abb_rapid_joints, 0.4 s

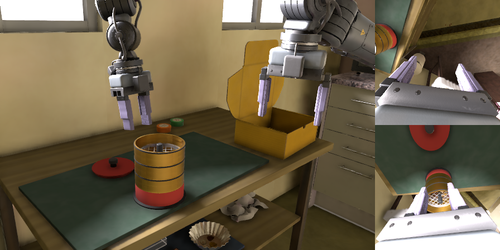R joints 64 72 -97 101 -53 -4 38, 390 -388 182, 5 20 -98, -97 24 0, 48. L joints 11 -6 -40 103 6 -115 35, 391 -29 265, 0 0 -100, 0 100 0, 94. Torso joints 627. Camera 1025 59 444, -85 -41 -33, -45 89 3
T_ROB_R: MoveAbsJ [63.7,71.8,-96.7,100.7,-52.5,-4.2,38.4], vmax, fine, tool0;
T_ROB_R: g_MoveTo 47.6;
T_ROB_L: MoveAbsJ [11.4,-6.4,-39.8,102.6,5.8,-115.4,35.0], vmax, fine, tool0;
T_ROB_L: g_MoveTo 94.0;
Set_torso [626.9];

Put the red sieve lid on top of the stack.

T_ROB_R: MoveAbsJ [59.6,72.8,-101.3,89.2,-45.6,-1.1,30.6], vmax, fine, tool0;
T_ROB_L: MoveAbsJ [11.4,-6.4,-39.8,102.5,5.8,-115.2,35.0], vmax, fine, tool0;
Set_torso [628.0];
